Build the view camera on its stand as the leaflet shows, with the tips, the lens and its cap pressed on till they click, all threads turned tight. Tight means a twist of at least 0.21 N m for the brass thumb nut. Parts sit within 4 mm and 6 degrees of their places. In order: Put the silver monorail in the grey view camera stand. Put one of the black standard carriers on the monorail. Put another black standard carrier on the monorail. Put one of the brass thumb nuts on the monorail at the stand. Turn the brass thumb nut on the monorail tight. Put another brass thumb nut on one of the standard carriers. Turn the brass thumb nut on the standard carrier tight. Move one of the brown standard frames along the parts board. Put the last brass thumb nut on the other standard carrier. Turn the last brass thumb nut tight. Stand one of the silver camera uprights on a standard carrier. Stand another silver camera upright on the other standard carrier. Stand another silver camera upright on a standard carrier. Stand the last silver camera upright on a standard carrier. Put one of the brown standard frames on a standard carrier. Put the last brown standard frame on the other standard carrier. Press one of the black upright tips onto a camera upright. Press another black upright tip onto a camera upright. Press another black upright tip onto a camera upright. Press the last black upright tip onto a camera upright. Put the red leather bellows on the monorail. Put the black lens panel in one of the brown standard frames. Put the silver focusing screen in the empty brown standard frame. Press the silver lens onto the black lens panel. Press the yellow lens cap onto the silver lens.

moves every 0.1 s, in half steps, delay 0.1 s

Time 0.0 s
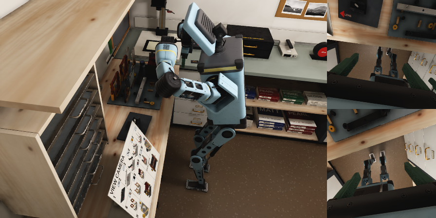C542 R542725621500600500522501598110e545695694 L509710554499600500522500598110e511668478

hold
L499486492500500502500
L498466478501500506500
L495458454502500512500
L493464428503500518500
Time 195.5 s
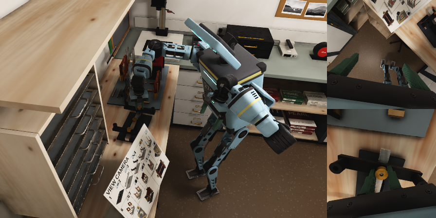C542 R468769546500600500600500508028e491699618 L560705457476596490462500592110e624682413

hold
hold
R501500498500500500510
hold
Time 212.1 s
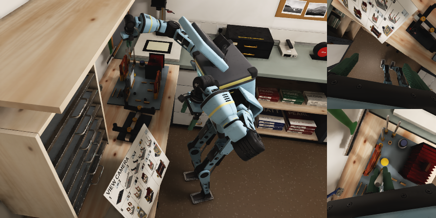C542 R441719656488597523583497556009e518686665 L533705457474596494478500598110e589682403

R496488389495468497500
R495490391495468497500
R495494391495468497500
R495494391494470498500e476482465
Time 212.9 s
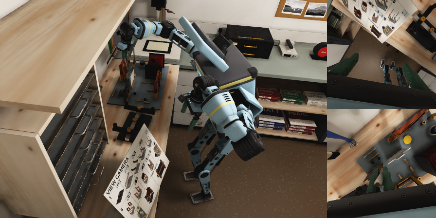C542 R439715611483598511550499586009e508681652 L533705457474596494478500598110e589682403

R495498391498472501500e475484446
R495498391498470501500
R495496391497470503500
R497502392497470503500
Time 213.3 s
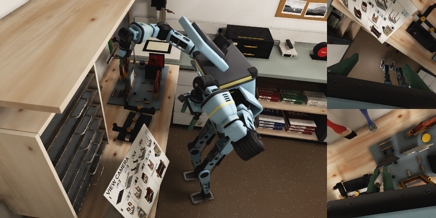C542 R438715584479598504528502596009e501678636 L533705457474596494478500598110e589682403

R496500389497470503500
R495500391497470503500e481496431
R495500391497470505500e484492428
R497502392498468506500
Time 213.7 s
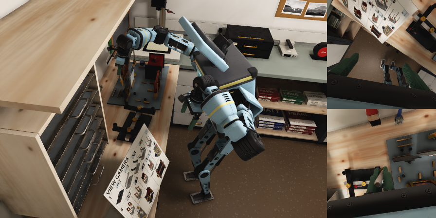C542 R436715560476597497505504600009e496677621 L533705457474596494478500598110e589682403

R497504392498468506500
R496504389498468508500
R495506391500466508500
R495508391499464510500e499508415
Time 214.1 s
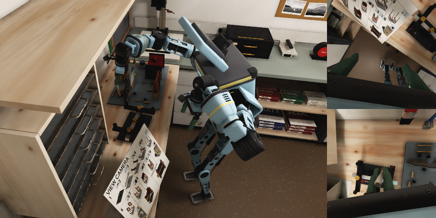C542 R436716536473596490479504598009e494679602 L533705457474596494478500598110e589682403

R495508393499466510500e508506415
R497510394499468510500e511510410
R497518394499470510500e515518403
R495528400500472508500e523526403
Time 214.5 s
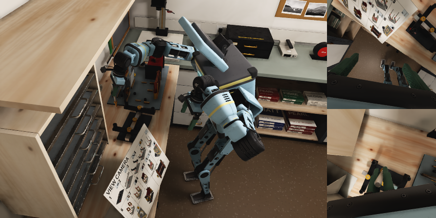C542 R435719512470594483456502590009e496682582 L533705457474596494478500598110e589682403

R498546429498482506500
R498568467499492504500
R496568491
R498554499
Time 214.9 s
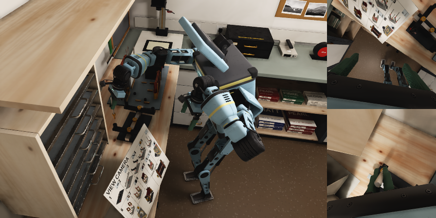C542 R434732502469593480448501585009e497690574 L533705457474596494478500598110e589682403

R500530500
hold
hold
hold
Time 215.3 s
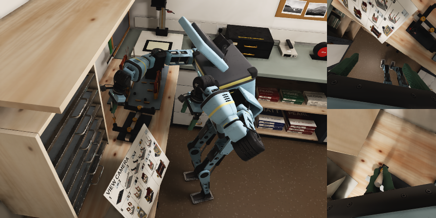C542 R434736502469593480448501585009e497692575 L533705457474596494478500598110e589682403

hold
hold
R500512500
R499524502
R498528501
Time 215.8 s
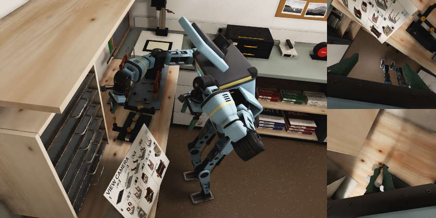C542 R434737502469593480448501585009e496692575 L533705457474596494478500598110e589682403

R498524501
R500514500
hold
hold
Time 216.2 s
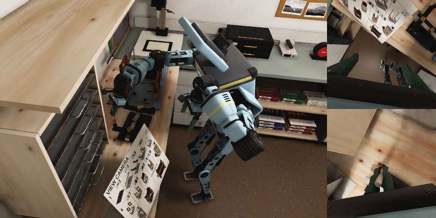C542 R434741502469593480448501585009e496695576 L533705457474596494478500598110e589682403

R500514500
R500526500
R500530500
R500522500e500504500
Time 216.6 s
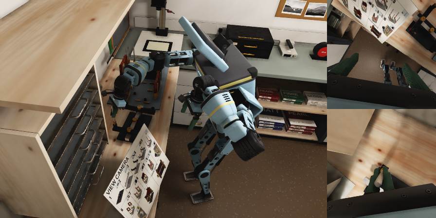C542 R434745502469593480448501585009e495696576 L533705457474596494478500598110e589682403

R502514501
hold
hold
hold
R500502500501500498519
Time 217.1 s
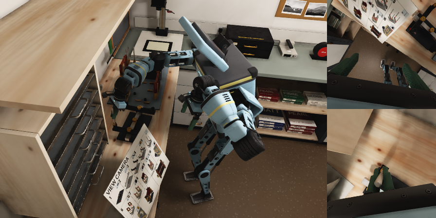C542 R434747502468593480448501585009e495697576 L533705457474596494478500598110e589682403

hold
hold
hold
R500496500
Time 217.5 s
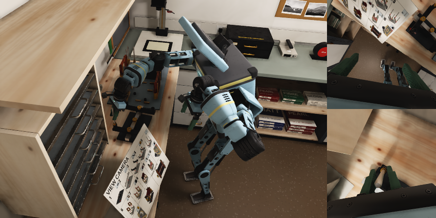C542 R434748502469593480448501585028e495697576 L533705457474596494478500598110e589682403

R500482500
R500464500
R500444500
R500432500
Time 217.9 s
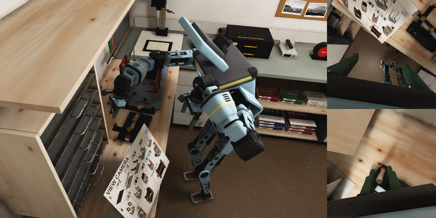C542 R434740502469593480448501585028e496694575 L533705457474596494478500598110e589682403

R499418502500502500500
R502414509501506498500
R503440536501516496500
R501476566500526494500e483472560
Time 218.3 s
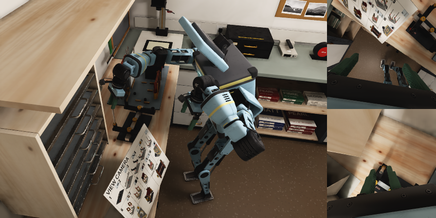C542 R434724505470594482453502588028e498686576 L533705457474596494478500598110e589682403

R499500591500530492500e478480585
R502508602500526492500e479488598
R502512604502520494500
R503516600501518496500
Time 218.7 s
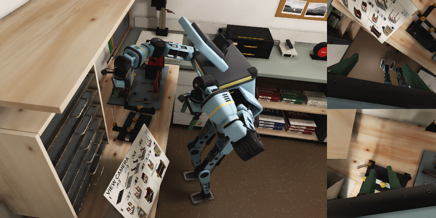C542 R434724524471595487470504595028e494683591 L533705457474596494478500598110e589682403

R502516587501514496500
R503512569501510496500
R503508538501506498500
R501502511
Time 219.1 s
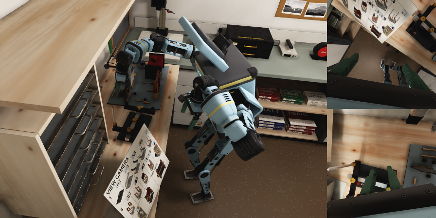C542 R435727541472595491479504598028e492684609 L533705457474596494478500598110e589682403

hold
hold
R498500499 B500499500
B497495499
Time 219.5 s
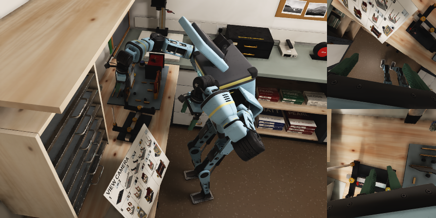C542 R435727541472595491479503598028e493684610 L533705457474596494478500598110e589682403

B493487498
B489481497
B489481497
B493488498
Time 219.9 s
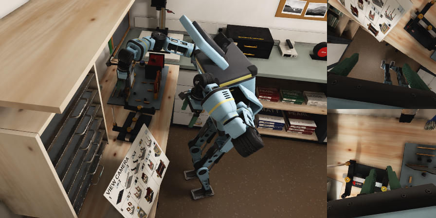C542 R437727551472595491480504598028e495684619 L535705466474596494479500598110e591682411

hold
hold
hold
hold
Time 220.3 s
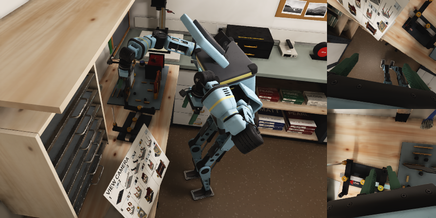C542 R437728550472596491480503598028e496684620 L535706465474597494479500598110e591682411

hold
hold
hold
hold
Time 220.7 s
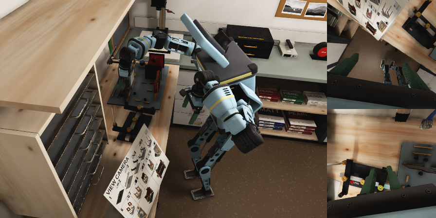C542 R437727551472595491480503598028e496684620 L535705466474596494479500598110e591682412

hold
hold
R500502531500504500500
R501504562500508498500
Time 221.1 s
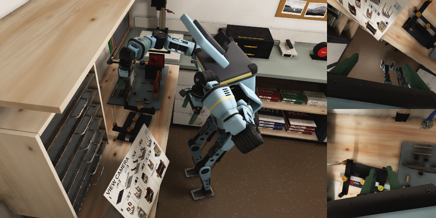C542 R438727554472595491481503598028e496684622 L535705466474596494479500598110e591682412

R503504587500512498500
R504504600500516498500
R504504606501516496500e521500580
R504504606501516496500e526502579
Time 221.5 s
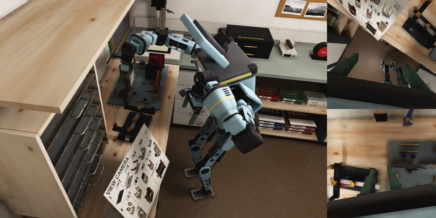C542 R438728575472596495492503600028e499685639 L535705466474596494479500598110e591682412

R504506606501518496500e529504575
R502508608501518496500e532506572
R502502606500518498500
R504506608502518499500
